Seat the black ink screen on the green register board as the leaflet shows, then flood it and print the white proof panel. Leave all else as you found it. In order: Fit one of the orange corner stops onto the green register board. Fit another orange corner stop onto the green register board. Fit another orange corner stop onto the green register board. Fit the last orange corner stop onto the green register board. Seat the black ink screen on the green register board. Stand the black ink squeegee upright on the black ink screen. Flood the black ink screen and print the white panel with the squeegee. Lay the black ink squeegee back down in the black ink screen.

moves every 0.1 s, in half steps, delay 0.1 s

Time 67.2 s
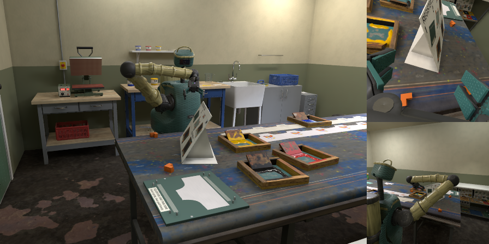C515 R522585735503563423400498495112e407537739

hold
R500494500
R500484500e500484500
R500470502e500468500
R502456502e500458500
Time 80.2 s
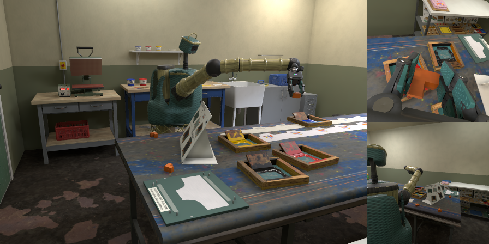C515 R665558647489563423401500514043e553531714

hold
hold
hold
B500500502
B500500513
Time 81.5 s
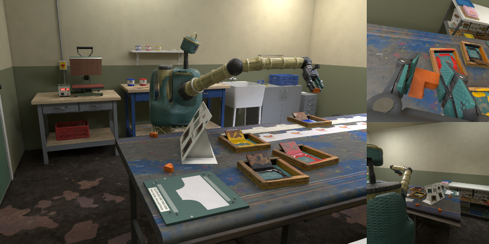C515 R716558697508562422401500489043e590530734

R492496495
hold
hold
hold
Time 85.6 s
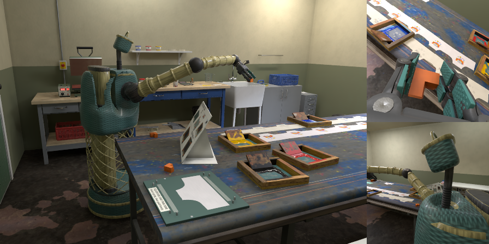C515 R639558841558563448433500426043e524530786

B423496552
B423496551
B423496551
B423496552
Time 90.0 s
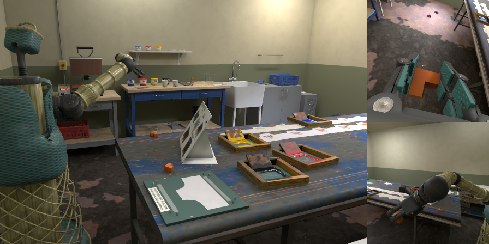C515 R407558879573563527534500406043e401530750

B500500480
B500500474
R502498496 B500500467
B500500461
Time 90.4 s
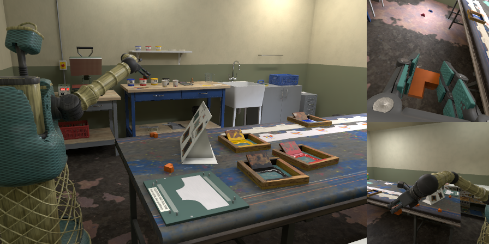C515 R424558871575563522528500404043e408530743

R502498496 B500500454
R500498498 B500500448
R500498498 B500500443
B500500438
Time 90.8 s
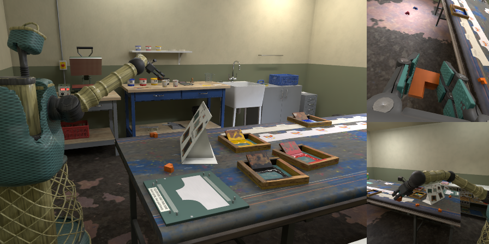C515 R459558848577563511514500401043e423530725

B500500433
B500500429
R500498498 B500500426
B500500423
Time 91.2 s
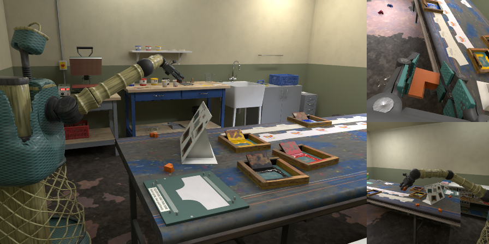C515 R502558808578563495493500400043e441530696

R498496498 B500500420
R496496498 B500500418
B499500417
B499500416
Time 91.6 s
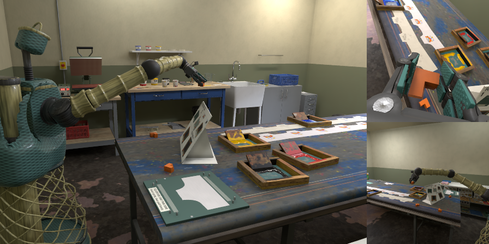C515 R541558750574563476469500405043e455530657

B500500416
R498498500 B500500414
R498498500 B500500417
B500500419
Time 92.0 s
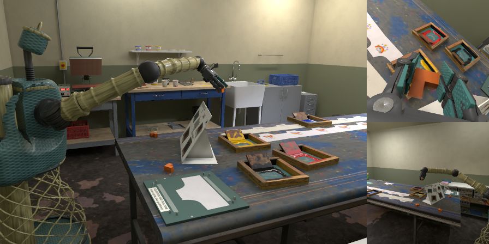C515 R565558680566563458446500416043e458530613

B500500420
B500500423
B500500426
B500500429
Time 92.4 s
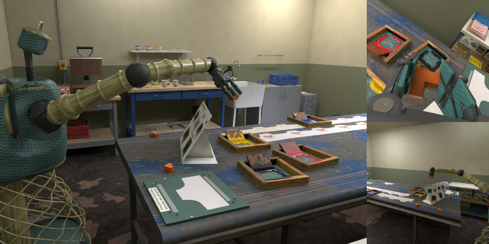C515 R571558613554563444428500431043e451530572

B499500434
R498496504 B499500439
R498496506 B500500444
B500500450
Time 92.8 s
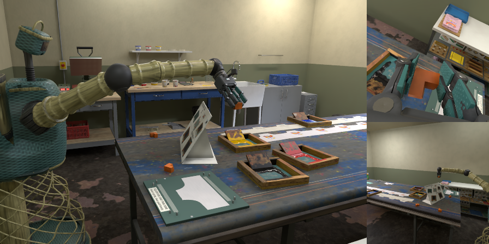C515 R564558558542563434416500446043e437530540

R500500504 B500500456
B500500462
B500500467
R500496506 B500500474
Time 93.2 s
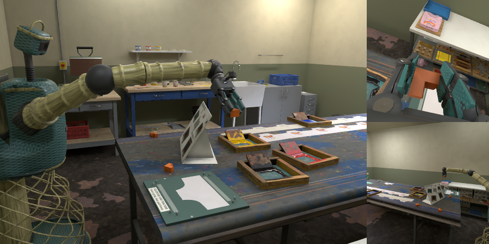C515 R553558523533563430409500458043e425530520

B500500482
R500498506 B500500489
R500498506
hold
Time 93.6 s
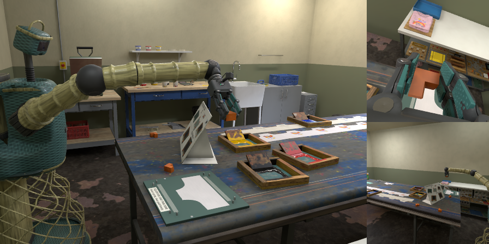C515 R548558510530563428407500462043e418530512

R500498504
hold
hold
R498544500
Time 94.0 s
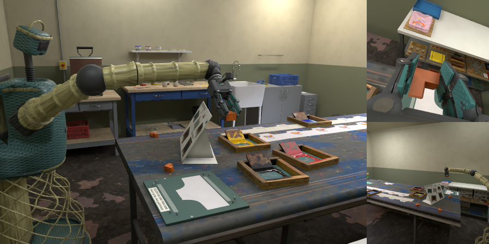C515 R548558511529563428407500462043e418530513

R498590498
R499612492
R497610492
R492604497502502500500
